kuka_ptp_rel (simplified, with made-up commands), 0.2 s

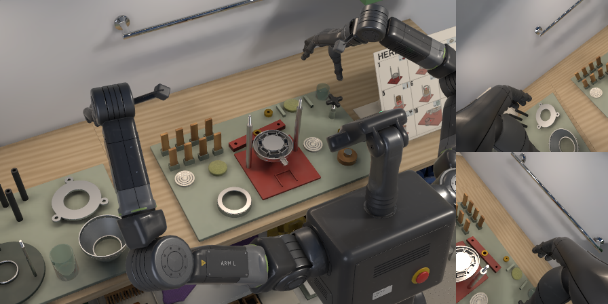R joints 116 41 -68 97 84 -88 36, 531 -143 315, 5 3 -100, 93 37 6, 96, tips 15 -12 123, 21 106 124, 4 106 125, -13 107 122, -28 104 102. L joints 16 123 29 80 119 -90 6, 389 463 442, 0 0 -100, -100 0 0, 96, tips 15 12 123, 21 -106 124, 4 -106 125, -13 -107 122, -28 -104 102. Torso joints 190. Base. Camera -571 635 1434, 61 -28 -74, -42 -91 -1

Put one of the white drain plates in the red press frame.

R: PTP_REL {A1 -0.05, A2 0.36, A3 0.68, A4 -0.17, A5 0.49, A6 -2.29, A7 0.10}
L: PTP_REL {A1 0.04, A2 0.13, A3 0.09, A4 -0.21, A5 0.09, A6 -0.12, A7 -0.08}
SET_torso({t1 -1.0})
